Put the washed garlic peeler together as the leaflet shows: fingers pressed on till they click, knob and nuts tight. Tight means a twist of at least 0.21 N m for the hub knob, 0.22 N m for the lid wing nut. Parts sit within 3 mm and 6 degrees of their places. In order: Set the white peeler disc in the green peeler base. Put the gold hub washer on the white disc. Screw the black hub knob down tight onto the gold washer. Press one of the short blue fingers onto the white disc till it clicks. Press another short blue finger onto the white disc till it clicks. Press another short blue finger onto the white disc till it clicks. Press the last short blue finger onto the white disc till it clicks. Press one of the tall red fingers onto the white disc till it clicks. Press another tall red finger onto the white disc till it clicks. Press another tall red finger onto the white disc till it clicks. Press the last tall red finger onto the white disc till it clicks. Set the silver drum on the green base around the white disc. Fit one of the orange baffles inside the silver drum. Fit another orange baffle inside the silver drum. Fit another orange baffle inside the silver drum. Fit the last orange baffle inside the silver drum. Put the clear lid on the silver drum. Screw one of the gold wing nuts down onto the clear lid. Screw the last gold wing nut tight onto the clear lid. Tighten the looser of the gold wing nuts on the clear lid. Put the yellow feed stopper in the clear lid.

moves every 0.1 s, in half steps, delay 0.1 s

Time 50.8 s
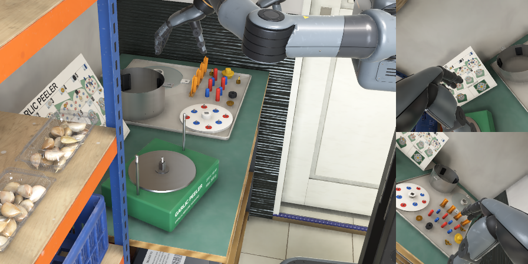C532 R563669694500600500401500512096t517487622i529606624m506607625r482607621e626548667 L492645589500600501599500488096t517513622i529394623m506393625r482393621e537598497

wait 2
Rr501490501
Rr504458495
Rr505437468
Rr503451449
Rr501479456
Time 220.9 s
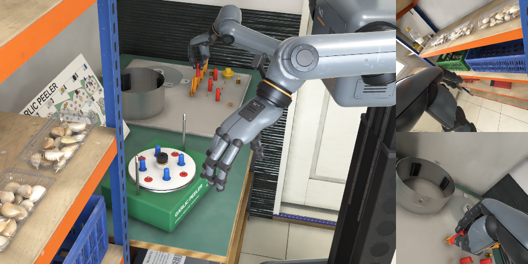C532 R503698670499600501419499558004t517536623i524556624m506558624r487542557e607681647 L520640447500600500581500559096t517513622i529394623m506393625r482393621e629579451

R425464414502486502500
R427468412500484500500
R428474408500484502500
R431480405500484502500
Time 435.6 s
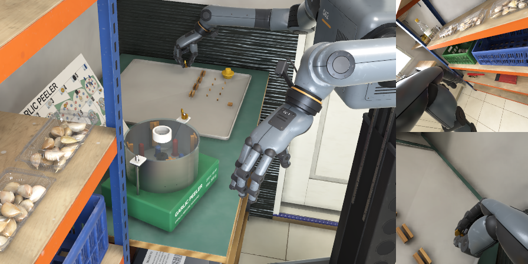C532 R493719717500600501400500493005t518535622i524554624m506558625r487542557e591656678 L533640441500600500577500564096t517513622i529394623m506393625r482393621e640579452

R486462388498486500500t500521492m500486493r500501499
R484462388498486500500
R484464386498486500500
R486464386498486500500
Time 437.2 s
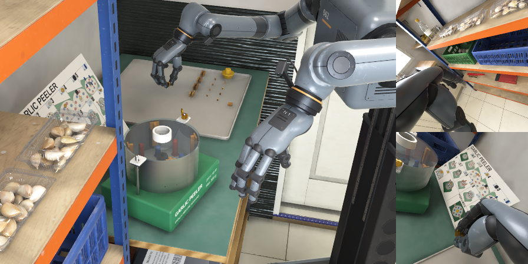C532 R480688617500600501412501452005t517534623i524554624m506558625r486543556e578660673 L533640441500600500577500564096t517513622i529394623m506393625r482393621e640579452

R485472384498486502500
R487472384498486500500
R486474386500486500500
R485474384500486500500
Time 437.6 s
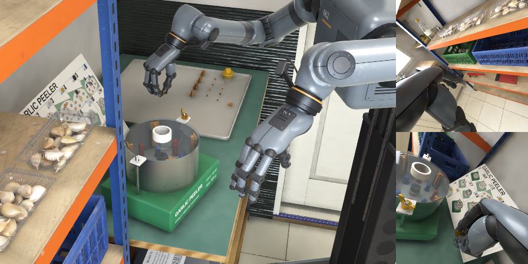C532 R476682591500600500418500443005t517534623i524553624m506558625r486543556e561662664 L533640440500600500577500564096t517513622i529394623m506393625r482393621e640579452

R485474384498486502500
R485476384498484502500
R485480384500484500500i499492497
R487482384500486500500
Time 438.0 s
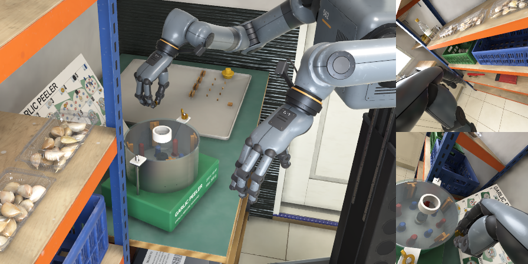C532 R473677565500600501425500434005t517534623i524554624m506558625r486543556e545662649 L533640440500600500577500564096t517513622i529394623m506393625r482393621e640579452

R487486384498486502500
R485492382498486502500
R485496382498486502500
R484500386498486502500
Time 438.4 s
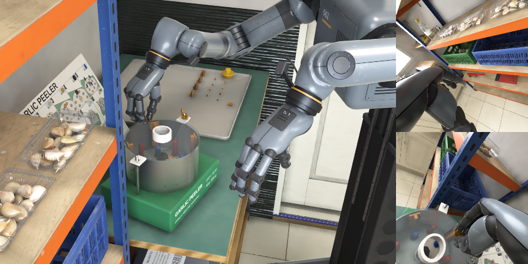C532 R470675539500600501433501426005t517534623i524554624m506558625r486543556e532658630 L533640440500600500577500564096t517513622i529394623m506393625r482393621e640579452

R485502392498486502500
R489506420500490502500
R494510452500494502500
R496510481
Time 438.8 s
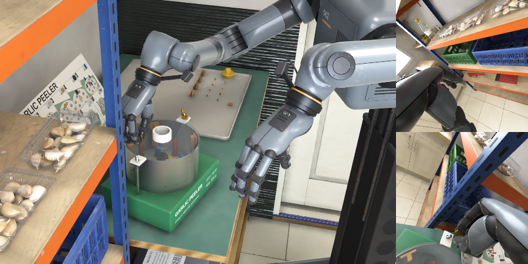C532 R467676518500600501440501420005t517534623i524554624m506558625r486543556e527652612 L533640440500600501577500564096t517513622i529394623m506393625r482393621e640579452

R498506498
hold
R500502500498500500500
hold
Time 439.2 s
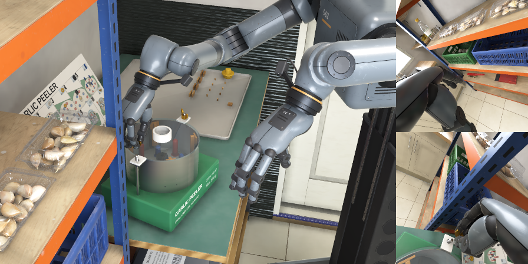C532 R467677517500600500440500420005t517534623i524554624m506558625r486543556e527652610 L533640441500600500577500564096t517513622i529394623m506393625r482393621e640579452

R500500500
R502502502
R504512501495500503500
R504522499491500504500
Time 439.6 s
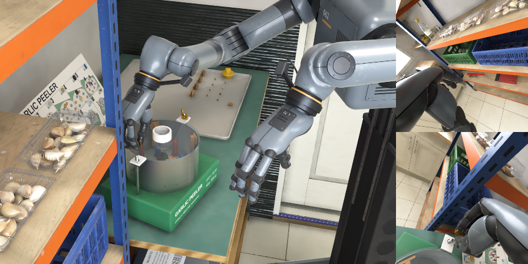C532 R467677517499600499440499420005t517534623i524554624m506558625r486543556e527652610 L533640440500600501577500564096t517513622i529394623m506393625r482393621e640579452

R504526499493500503500
R502522498496500501500
R500514498
R500508500
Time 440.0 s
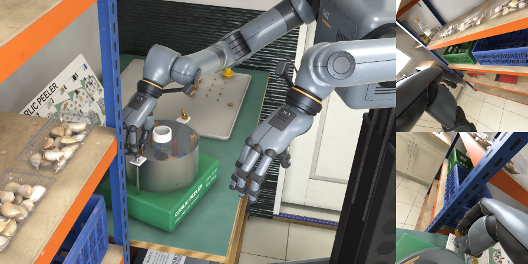C532 R467683516498600495440494420005t517534623i524554624m506558625r486543556e530656612 L533640440500600501577500564096t517513622i529394623m506393625r482393621e640579452

hold
R498500502
R498500502
R502500502
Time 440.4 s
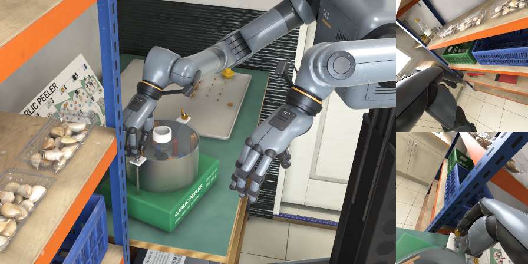C532 R467683516498600495440494420005t517534623i524554624m506558625r486543556e530656612 L533640440500600501577500564096t517513622i529394623m506393625r482393621e640579452

Ri500493497m500484491
R502500500
R502500498
hold
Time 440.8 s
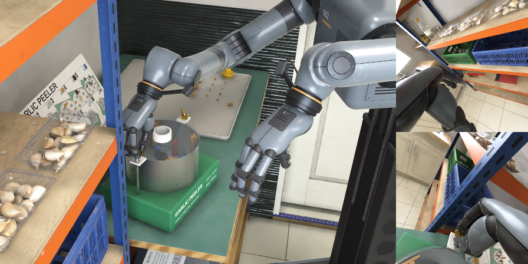C532 R468683517498600495440494420005t517534623i524554624m506558624r486543556e530657613 L533640440500600501577500564096t517513622i529394623m506393625r482393621e640579452

R500500498
R501500496
R498498498
hold
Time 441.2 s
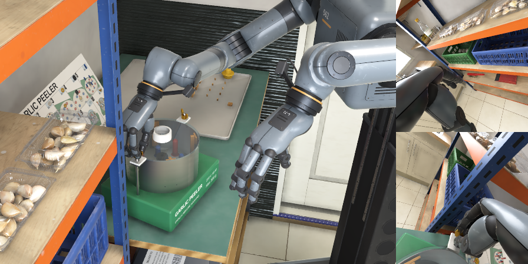C532 R468683516498600495440495420005t517534623i524554624m506558624r486543556e530657612 L533640441500600501577500564096t517513622i529394623m506393625r482393621e640579452

R500500500
hold
hold
R500502502
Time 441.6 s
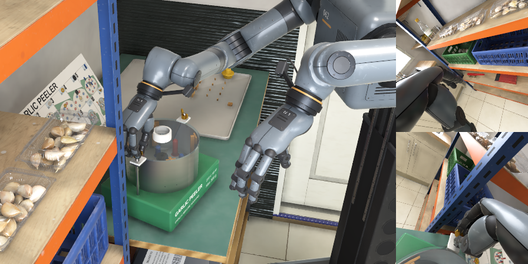C532 R468683516498600495440494420005t517534623i524554624m506558624r486543556e530657612 L533640440500600501577500564096t517513622i529394623m506393625r482393621e640579452

R500504502
R500504500
R500504500
hold
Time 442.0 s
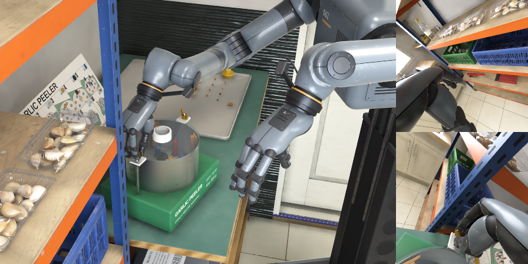C532 R467684516498600495440494420005t517534623i524554624m506558624r486543556e530657612 L533640440500600501577500564096t517513622i529394623m506393625r482393621e640579452

hold
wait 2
R502500500
R502504500
R500506500
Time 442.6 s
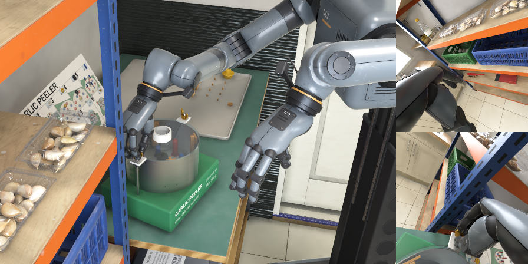C532 R468684516498600495440494420005t517534623i524554624m506558624r486543556e530657612 L533640440500600501577500564096t517513622i529394623m506393625r482393621e640579452

R500506500
R500506500500506500500
R500506500500530500500
R498504498500554500500
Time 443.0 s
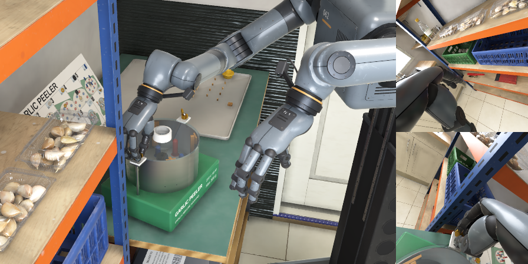C532 R468685516497600495439494421005t517534623i524554624m506558624r486543556e530657612 L533640441500600501577500564096t517513622i529394623m506393625r482393621e640579452

R498504498500566500500
R498504500500564500500t500522491i500494498e501496476
R500504500500542500500
hold
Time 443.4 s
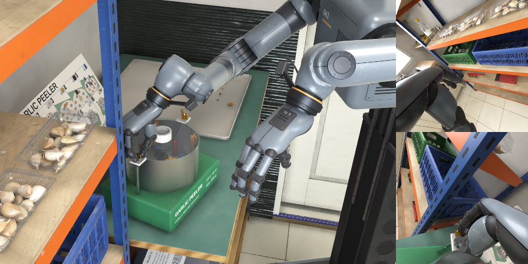C532 R467685516496600496411494455005t516534623i524553624m506558624r486543556e533660607 L533640440500600501577500564096t517513622i529394623m506393625r482393621e640579452

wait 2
Rt501511497i500497499m500491496
Rt500499500i500499500m500499500
R500502502i500501500m500501500
R498502502502500498500t500499500i500502500m500501500
R492498500505500495500t500498500i500502500m500502500e484482497
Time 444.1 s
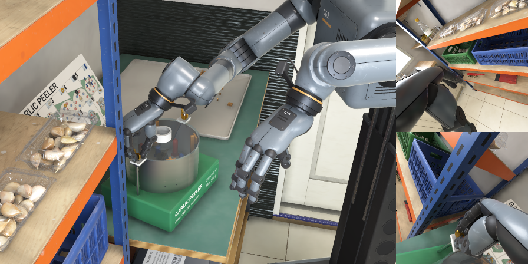C532 R467685516495600496408494461008t516533623i524554624m506560625r486543556e533659606 L533640440500600501577500564096t517513622i529394623m506393625r482393621e640579452

R486494499506500491500t500498500i500503500m500502500e475468492
R488494489t500492500i501513500m500508500r500498504e478466489
R493496476t500488500i501516501m500511500r500497506e481466485
R488498471t501490500r500498508e480464481
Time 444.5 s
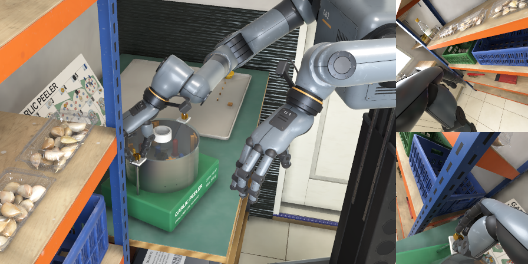C532 R466685515500600500408500461020t516526624i525560624m506564625r486542557e529654605 L533640440500600501577500564096t517513622i529394623m506393625r482393621e640579452

R481498475t501494500m500504500
R474498486500500500500t501501500i500502500r500500504
R470498497t501506500
R471500510t501508500r500500502
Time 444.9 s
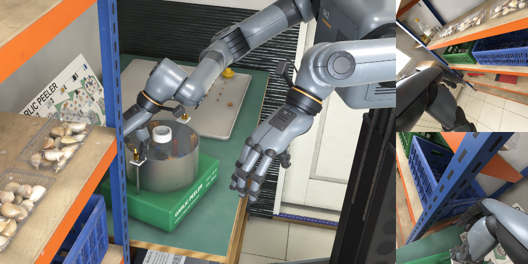C532 R462685510500600500408500461042t516514624i526572625m506572625r487540565e526648600 L533640440500600501577500564096t517513622i529394623m506393625r482393621e640579452

R475500521t500509500
R482502533t498508500
R491502539t495508499
R503502542t494504499 L497498505
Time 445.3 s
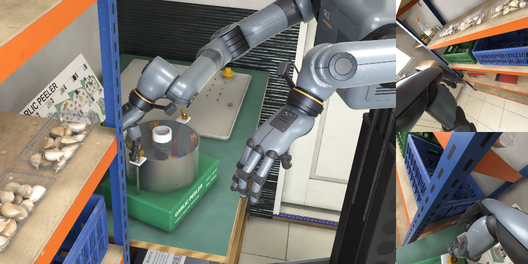C532 R458684512500600500408500461034t522521624i526572625m506572625r487540567e525647601 L533640440500600501576500564096t517513622i529394623m506393625r482393621e641579452

R519502535t494500499
R528504523t493495500
R533504507t495492501
R533502489t497490501
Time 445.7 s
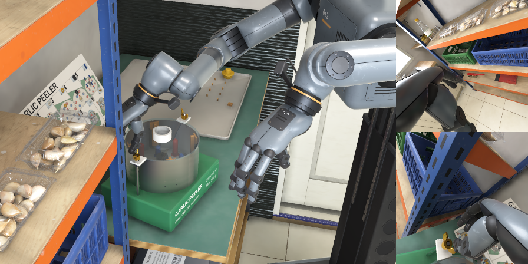C532 R460684519499600500408499461026t516530622i526572625m506572625r487540567e526650608 L532640441500600501577500564096t517513622i529394623m506393625r482393621e640579452

R526502475t499491501 L502500498
R513500468t501492501
R501500467t503495501
R491500467t504497501 L502500498
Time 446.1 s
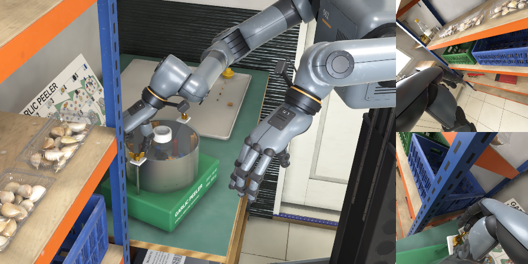C532 R465685515500600500408500461036t512519623i526572625m506572625r487540567e527651606 L532640441500600501577500564096t517513622i529394623m506393625r482393621e640579452

R481500475t505500500
R472500490t505503500 L500500500
R469500501t504505500e491482494
R470500514t503508500
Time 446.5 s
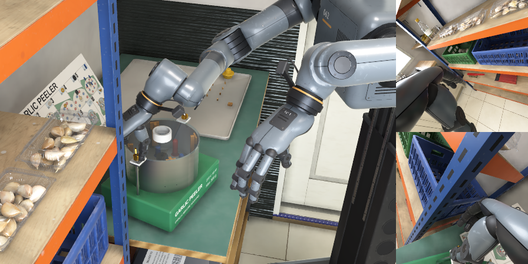C532 R461685510500600500408500460043t516513624i526572625m506572625r487540567e526648600 L533640440500600501577500564096t517513622i529394623m506393625r482393621e641579452

R476500525t501509499
R484500535t498509499 L498500502
R495502542t496508499 L497500503
R505502544t492505499 L497498505
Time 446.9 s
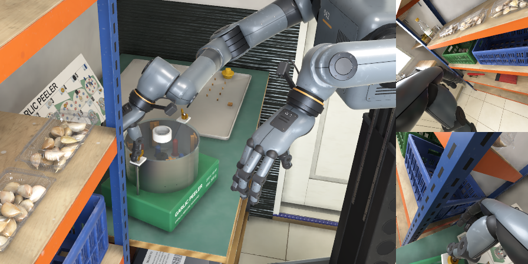C532 R458685513500600499408499461033t525523623i526572625m506572625r487540567e525648604 L533640440500600501576500564096t517513622i529394623m506393625r482393621e641579452

R518502537 L496498507
R528504523t491494501 L499498506
R533506507t491489502
R531506488t493486502
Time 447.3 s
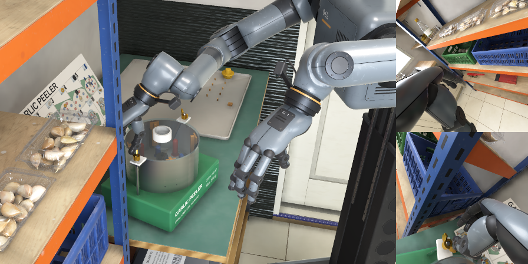C532 R461684519499600500408499461025t517531622i526572625m506572625r487540567e526651609 L532640441500600501577500564096t517513622i529394623m506393625r482393621e640579452

R525502471t497488501 L505500497
R512500466t500491501
R501500466t502494501 L503500497
R488500471t504497501
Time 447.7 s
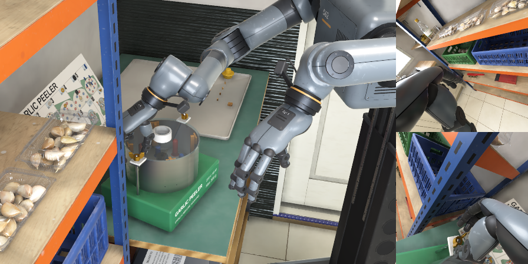C532 R465685515500600500408500461038t511518623i526572625m506572625r487540567e527651606 L532640441500600501577500564096t517513622i529394623m506393625r482393621e640579452

R478500479t505501500
R471500492t505504500
R468500505t505506500 L498500500
R471500518t504509500
